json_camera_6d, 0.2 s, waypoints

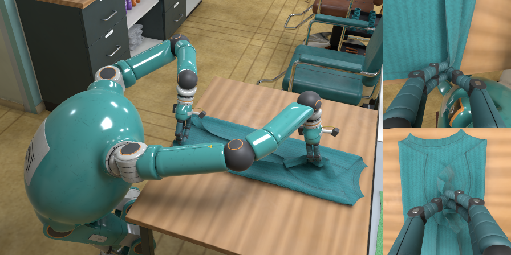R 428 98 1450, 27 76 60, -33 65 -68, 0, tips 0 -6 145, 12 3 146, -12 6 146. L -41 45 1579, -11 92 39, -33 33 -88, 0, tips 0 6 146, 12 -6 146, -12 -4 146. Base. Camera 1211, 1 -77 -64
{"right": {"position": [0.428, 0.098, 1.450], "rotation": [0.904, 0.016, -0.427, -0.332, 0.654, -0.680], "gripper": 0.000, "thumb": [0.000, -0.006, 0.145], "index": [0.012, 0.003, 0.146], "middle": [-0.012, 0.006, 0.146]}, "left": {"position": [-0.041, 0.045, 1.579], "rotation": [0.939, 0.224, -0.261, -0.326, 0.335, -0.884], "gripper": 0.000, "thumb": [0.000, 0.006, 0.146], "index": [0.012, -0.006, 0.146], "middle": [-0.012, -0.004, 0.146]}, "base": [0.000, 0.000, 0.000]}

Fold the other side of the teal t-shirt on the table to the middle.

{"right": {"position": [0.433, 0.104, 1.469], "rotation": [0.898, 0.002, -0.440, -0.331, 0.662, -0.672], "gripper": 0.000, "thumb": [0.000, 0.021, 0.129], "index": [0.012, -0.016, 0.135], "middle": [-0.012, -0.015, 0.135]}, "left": {"position": [-0.039, 0.047, 1.587], "rotation": [0.939, 0.223, -0.262, -0.325, 0.319, -0.890], "gripper": 0.000, "thumb": [0.000, -0.021, 0.128], "index": [0.012, 0.015, 0.135], "middle": [-0.012, 0.016, 0.135]}, "base": [0.000, 0.000, 0.000]}
